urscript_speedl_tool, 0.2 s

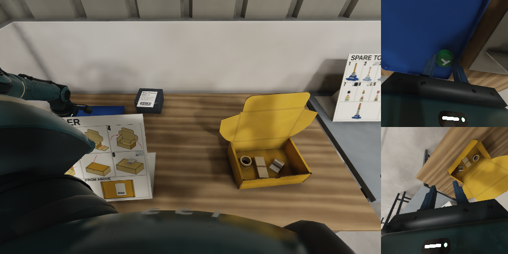R 371 298 144, 3 96 28, -83 -13 54, 40. L -502 593 508, -23 97 0, -1 -1 -100, 38. Base. Head 32 48. Camera 645, 0 74 67, 100 0 0

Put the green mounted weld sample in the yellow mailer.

speedl(in_tool([0.000, 0.000, 0.000, 0.00, 0.00, 0.00]), a=5) # right
rq_move(162) # right
speedl(in_tool([0.063, -0.039, -0.165, 0.03, -0.01, 0.09]), a=5) # left
rq_move(255) # left
set_base([0.000, 0.000, 0.00])
set_head([0.00, 0.00])
